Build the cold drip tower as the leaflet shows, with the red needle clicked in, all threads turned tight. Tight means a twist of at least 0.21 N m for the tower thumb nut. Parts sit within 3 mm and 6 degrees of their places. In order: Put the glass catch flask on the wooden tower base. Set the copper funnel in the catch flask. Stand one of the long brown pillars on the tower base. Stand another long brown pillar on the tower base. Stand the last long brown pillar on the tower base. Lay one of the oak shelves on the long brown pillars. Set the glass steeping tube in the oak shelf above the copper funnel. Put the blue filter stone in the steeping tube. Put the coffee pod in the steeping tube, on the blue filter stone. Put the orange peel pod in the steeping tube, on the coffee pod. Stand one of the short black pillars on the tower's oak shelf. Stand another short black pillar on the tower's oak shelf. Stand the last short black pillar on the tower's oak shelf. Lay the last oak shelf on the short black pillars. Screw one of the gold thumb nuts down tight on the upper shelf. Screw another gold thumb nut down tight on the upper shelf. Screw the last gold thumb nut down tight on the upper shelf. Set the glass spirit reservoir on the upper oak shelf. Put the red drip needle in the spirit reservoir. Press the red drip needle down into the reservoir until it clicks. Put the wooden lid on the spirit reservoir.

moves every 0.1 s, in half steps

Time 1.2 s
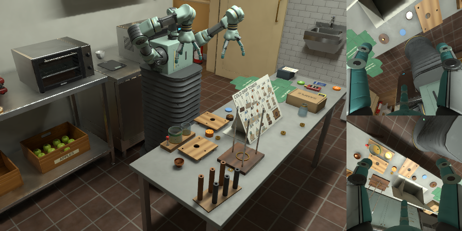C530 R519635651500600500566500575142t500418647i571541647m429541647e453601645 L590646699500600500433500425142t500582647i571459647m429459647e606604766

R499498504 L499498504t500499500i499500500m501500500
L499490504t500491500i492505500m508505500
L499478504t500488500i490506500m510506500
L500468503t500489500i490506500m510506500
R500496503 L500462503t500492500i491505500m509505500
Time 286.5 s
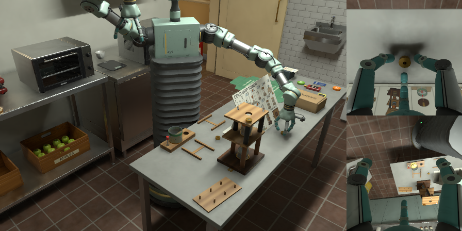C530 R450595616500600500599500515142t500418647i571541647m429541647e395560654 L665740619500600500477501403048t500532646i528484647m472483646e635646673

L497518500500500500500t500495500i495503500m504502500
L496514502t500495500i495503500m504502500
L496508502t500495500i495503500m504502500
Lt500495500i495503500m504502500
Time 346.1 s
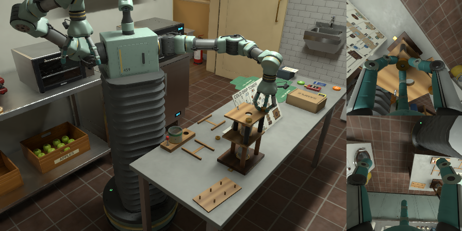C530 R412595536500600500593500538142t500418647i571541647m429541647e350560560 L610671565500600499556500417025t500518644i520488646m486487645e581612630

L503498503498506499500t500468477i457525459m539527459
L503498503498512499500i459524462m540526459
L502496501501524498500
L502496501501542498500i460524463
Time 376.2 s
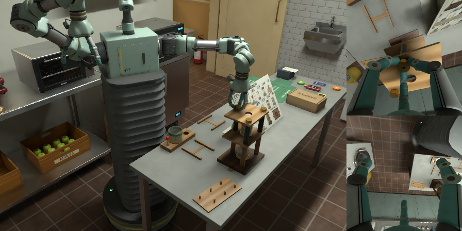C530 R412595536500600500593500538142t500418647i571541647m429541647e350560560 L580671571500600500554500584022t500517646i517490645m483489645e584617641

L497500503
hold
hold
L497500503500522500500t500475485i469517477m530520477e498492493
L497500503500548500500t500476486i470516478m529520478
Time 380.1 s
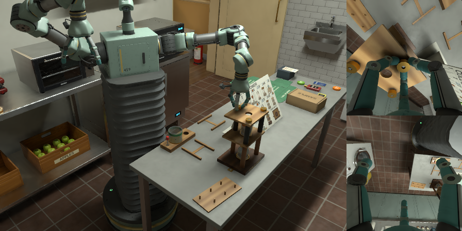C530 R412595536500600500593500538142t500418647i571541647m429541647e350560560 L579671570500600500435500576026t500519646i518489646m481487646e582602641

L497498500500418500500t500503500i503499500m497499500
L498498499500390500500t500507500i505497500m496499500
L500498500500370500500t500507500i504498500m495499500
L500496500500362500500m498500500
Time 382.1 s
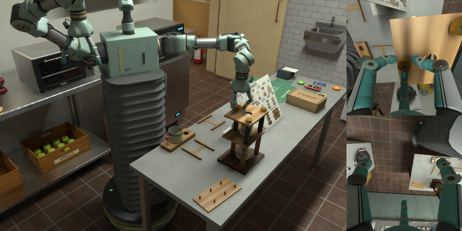C530 R412595536500600500593500538142t500418647i571541647m429541647e350560560 L580670570500600500598500479039t500527646i523487646m476486646e584612641

L496498502500360500500
L496496502500360500500
L497498503500360500500
L499496502500360500500
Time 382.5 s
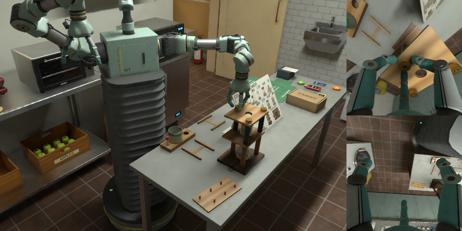C530 R412595536500600500593500538142t500418647i571541647m429541647e350560560 L579670570500600500583500556039t500527646i523487646m476486646e584614641

L499496502500360500500
L499496502500360500500
L497496500501360498500
L497498500501366498500
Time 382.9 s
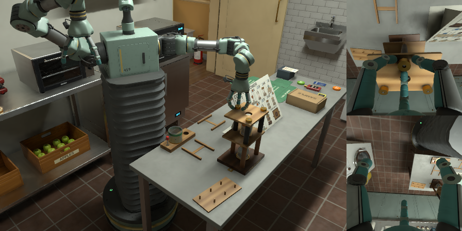C530 R412595536500600500593500538142t500418647i571541647m429541647e350560560 L580670570500600500516500599039t500527646i523487646m476486646e584618640

L499498502500404500500
L497498503500448500500
hold
L497496503
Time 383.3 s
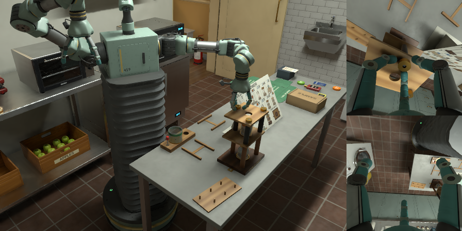C530 R412595536500600500593500538142t500418647i571541647m429541647e350560560 L580670570500600500475499597039t500527646i523487646m476486646e584619640

hold
hold
L499498502498502499500t500496500i496502500m504502500
L500498500498504499500
L500498500498510499500t500496500m504502500
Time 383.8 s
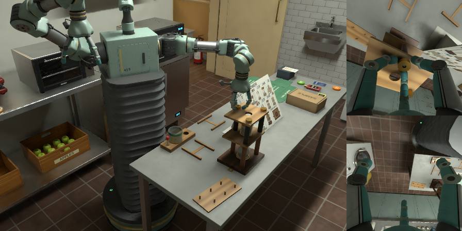C530 R412595536500600500593500538142t500418647i571541647m429541647e350560560 L580670570500600500475500597033t500524646i521488646m478487646e584619640

L500496500498516499500t500496500i496502500m504502500e501492496
L499496502498532499500t500496500m504502500
L499496502500552500500t500501500i496502500m504503500
L499498502500584500500i501500500m504503500
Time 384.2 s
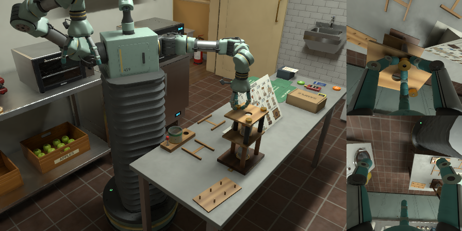C530 R412595536500600500593500538142t500418647i571541647m429541647e350560560 L580670570500600500491501600027t500522647i518489647m482490647e584618641

L499498502500610500500t500494498i495504497m506503497
L497498503500626500500t500484494i484511491m516508491
L497498503501632498500t500481492i479514488m520511487
L497496503501634498500t500484492m519511488
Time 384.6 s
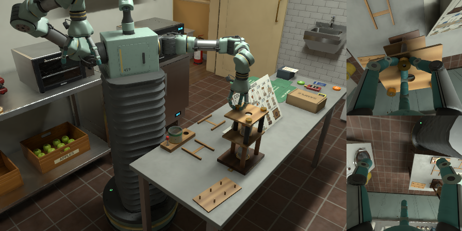C530 R412595536500600500593500538142t500418647i571541647m429541647e350560560 L580670570500600500555500584023t500520646i516487646m484491646e584616641

L497496503500636500500
L499496504500636500500t500483492i481516487m520511488
L499496504500636500500t500482491i480517486m522511486
L500496503498636499500t500481490i479518485m523512485
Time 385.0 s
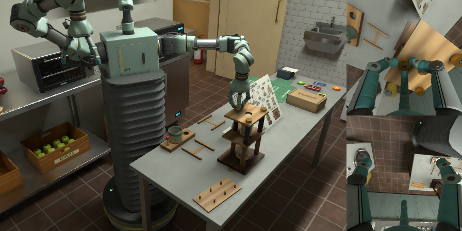C530 R412595536500600500593500538142t500418647i571541647m429541647e350560560 L580670570500600500598500521023t500520646i516487646m484491646e584614641

L500496503498636499500t500479489i476520483m526514483
L500496503498636499500t500478488i475521481m527514482
L500496503500636500500e497478495
L502496501501636498500
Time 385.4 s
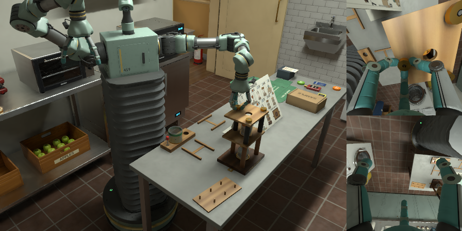C530 R412595536500600500593500538142t500418647i571541647m429541647e350560560 L579671570500600500584500445023t500520646i515487646m484491646e584611641

L502496501501636498500
L502496501498636499500
L502496501498636499500
L502496501498636499500
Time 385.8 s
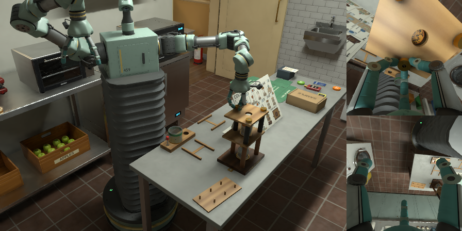C530 R412595536500600500593500538142t500418647i571541647m429541647e350560560 L579671570500600500521500402023t500520646i515487646m484491646e583608641

L503496500500636500500
L503496500500636500500
L503496500498636499500i476522481
L501496498498636499500
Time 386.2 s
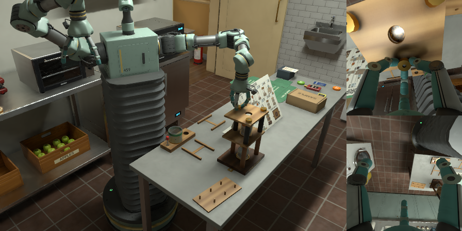C530 R412595536500600500593500538142t500418647i571541647m429541647e350560560 L580671570500600500446500416023t500520646i515487646m484491646e583607641

L501496498498636499500
L501496498498636499500
L500496497498636499500
L498496499500638500500
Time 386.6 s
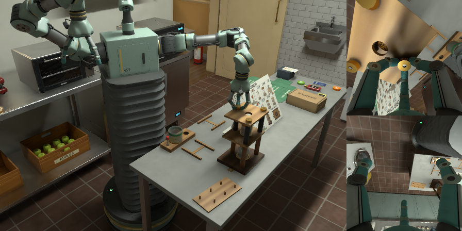C530 R412595536500600500593500538142t500418647i571541647m429541647e350560560 L580671571500600499402500479023t500520646i515488646m484492646e583605641

L498496499501638498500
L498496499501636498500i477522481m527513482e495482490
L497496497498628499500
L496496499498592499500
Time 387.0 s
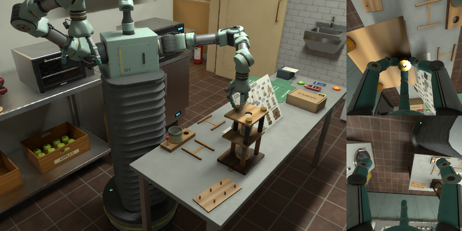C530 R412595536500600500593500538142t500418647i571541647m429541647e350560560 L580671570500600500415500553022t500520646i516488646m485492645e582602641

L496496499498552499500
L496496499500520500500
hold
hold
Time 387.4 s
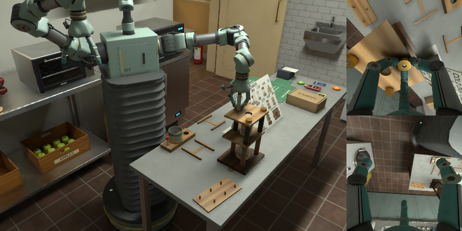C530 R412595536500600500593500538142t500418647i571541647m429541647e350560560 L580671570500600500430500571022t500520646i516488646m485491645e582602640

hold
L496496502500498500500t500488495i487511493m514507493
L496496502500492500500t500501500i499500500m501500500
L496496502500472500500t500501500i501499500m499499500
L497496500500450500500t500502500i502499500m498499500
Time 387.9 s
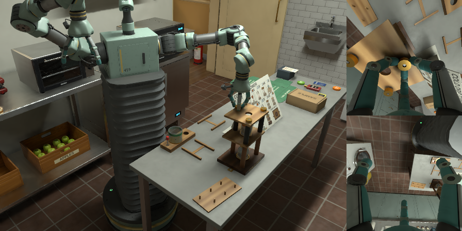C530 R412595536500600500593500538142t500418647i571541647m429541647e350560560 L580671570500600500426500568026t500522646i517487646m483490646e582602641

L497496500498416499500t500503499i503499499m498499499
L497496500498390499500t500504500i504499500m495498500
L496498502500372500500t500504500i505499500m494497500
L497498503500366500500t500502501
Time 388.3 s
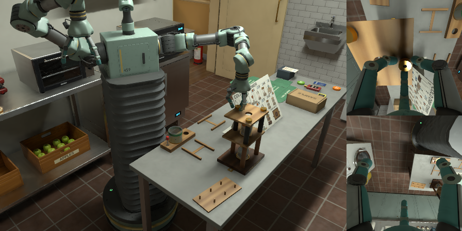C530 R412595536500600500593500538142t500418647i571541647m429541647e350560560 L580670570500600500402500518035t500527646i521486646m478488646e583603641

L497498503500364500500m498499500
L499496502500362500500
L499496502499362502500
L499496502499362502500e500504494
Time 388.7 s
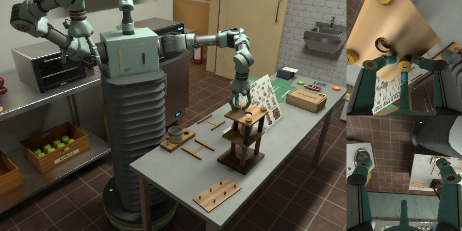C530 R412595536500600500593500538142t500418647i571541647m429541647e350560560 L580670570500600500418500443038t500527647i523486646m476487646e583606641

L497498503500362500500i501501501
L497498503500362500500
L497498503500362500500
L499496502500362500500
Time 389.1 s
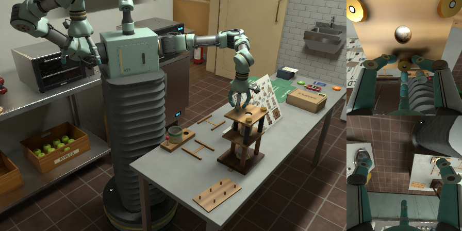C530 R412595536500600500593500538142t500418647i571541647m429541647e350560560 L580671570500600500483500401039t500527647i524486647m476487646e583607641

L499496502500362500500
L499496502500362500500
L497498503500364500500
L497498503500364500500
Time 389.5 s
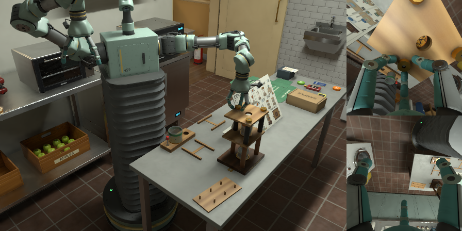C530 R412595536500600500593500538142t500418647i571541647m429541647e350560560 L580670570500600500559500419039t500527647i524487647m476487646e583609641

L497498503500362500500
L499496502500362500500
L499498502500362500500
L497498500500362500500
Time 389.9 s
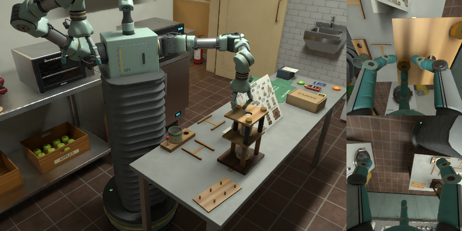C530 R412595536500600500593500538142t500418647i571541647m429541647e350560560 L580670570500600500599500485039t500527647i524487647m476487646e584612641

L499498502500362500500
L497496500500362500500
L497496503500362500500
L497498503500364500500
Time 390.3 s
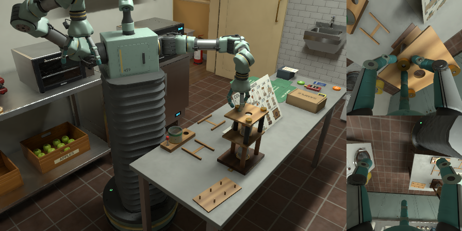C530 R412595536500600500593500538142t500418647i571541647m429541647e350560560 L580671570500600500580500560039t500527647i524487647m476487646e584615641

L497498503500364500500e500512494
L499498502500362500500
L499496502498362499500
L497498500498370499500
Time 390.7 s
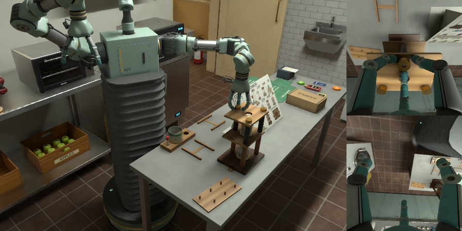C530 R412595536500600500593500538142t500418647i571541647m429541647e350560560 L580671570500600500513500599039t500527647i524487647m476487646e584617641

L496498502500406500500
hold
L499496502
hold
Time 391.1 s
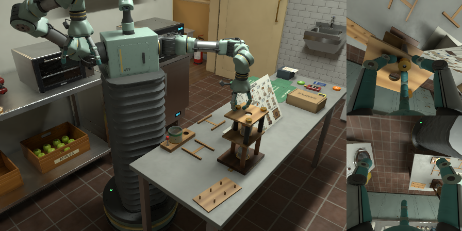C530 R412595536500600500593500538142t500418647i571541647m429541647e350560559 L580671570500600500472500596039t500527647i524487647m476487646e584619640

hold
hold
L497498503498502499500t500495500i495503500m504502501
L497498503497504500500
L497498503497510500500t500495500i494503500m504502500
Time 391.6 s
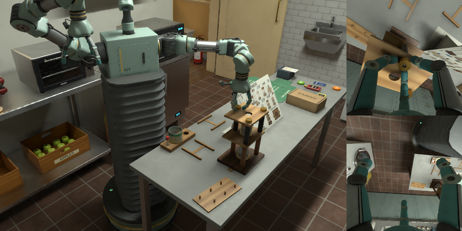C530 R412595536500600500593500538142t500418647i571541647m429541647e350560560 L580671570500600500473501596032t500524647i521488647m479488647e584619641

L497496503500516500500t500495500i494503500m505503500
L497496503500532500500t500499500i494503500m505503500
L499496502500554500500i499501499m505503500
L499498502500584500500t500494498i493505496m506503497
